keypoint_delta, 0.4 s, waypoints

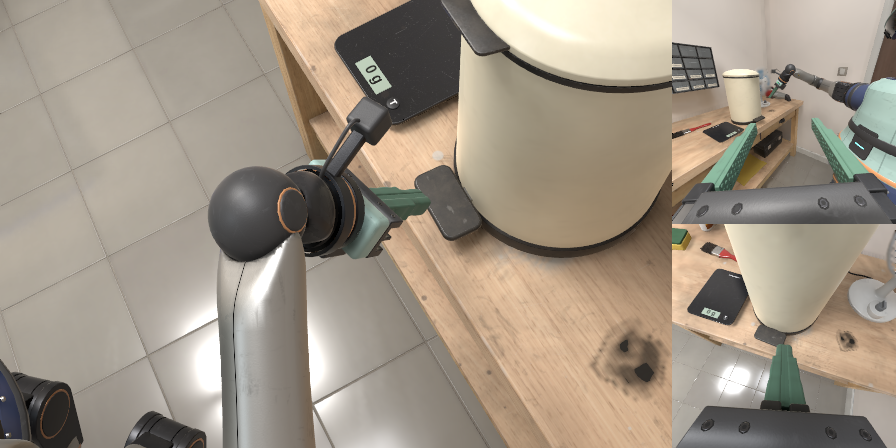R -4 633 317, 47 78 41, 66 0 -75, 0. L -609 512 559, 86 7 -50, -50 -10 -86, 80. Camera 846, -11 90 42, 99 12 0

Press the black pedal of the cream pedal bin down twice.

R519561573483519478481519476 L500500500
